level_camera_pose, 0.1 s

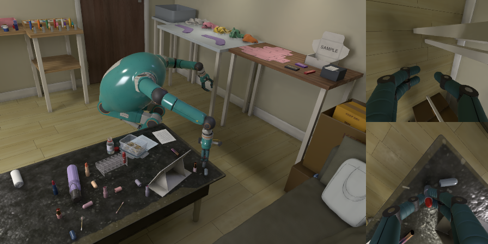R 185 966 1229, 2 100 1, -15 2 -99, 4, tips 0 -12 145, 12 9 146, -12 10 146. L 296 978 2235, 48 87 13, 74 -48 47, 27, tips 0 23 145, 12 -21 146, -12 -21 146. Base. Camera 1438, 3 51 86, 100 -6 0
R546742557502600501485502401004t500500500i500500500m500500500 L574744809548587513574452547027t500500500i500500500m500500500 B500500500

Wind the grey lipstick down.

R546742557502600502535501406000t500507497i500495497m500493497 L574744809548587513574452547028t500501499
